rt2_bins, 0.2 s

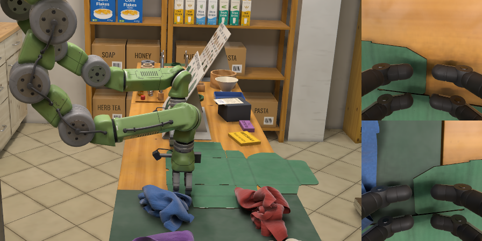R 447 -237 854, 6 14 -99, 43 89 15, 18, tips 18 -17 131, 18 17 130, -18 17 131, -18 -17 130. L 597 83 856, -8 -14 -99, 43 89 -16, 18, tips 18 17 131, 18 -17 131, -18 -17 131, -18 17 131. Base. Camera -272 -1541 1592, 45 83 -33, 88 -47 3

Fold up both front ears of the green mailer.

0 128 128 116 128 128 128 218 128 128 128 128 128 128 128 128 128 128 128 128 127 128 116 128 128 128 219 128 128 128 128 128 128 128 128 128 128 128 128 128 128 128
